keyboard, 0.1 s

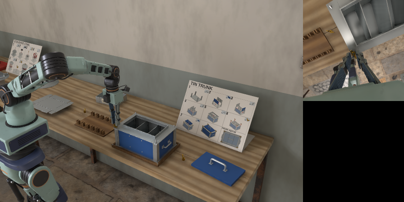R -211 807 1364, 1 100 1, 71 0 -71, 20. Base. Camera 972, -1 45 89, 100 3 0

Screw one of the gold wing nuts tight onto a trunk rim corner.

> f1 q1
